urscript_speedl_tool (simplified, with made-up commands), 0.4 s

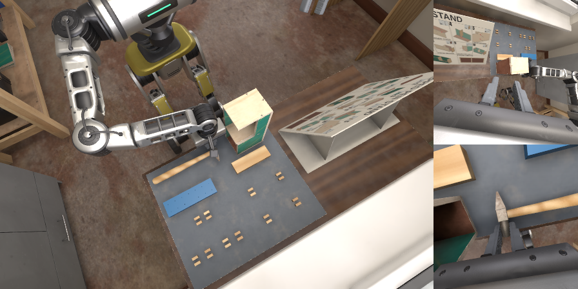R -69 767 285, -1 100 -2, -88 -1 -47, 17. L 187 359 444, -20 85 -49, -92 -34 -19, 30. Base. Camera 806, -6 94 34, 100 6 0

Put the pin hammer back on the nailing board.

right: speedl(in_tool([0.004, -0.007, 0.034, 0.00, 0.00, 0.00]), a=5)
right: rq_move(255)
left: speedl(in_tool([0.000, 0.000, 0.000, 0.00, 0.00, 0.00]), a=5)
left: rq_move(184)
set_base([0.000, 0.000, 0.000])
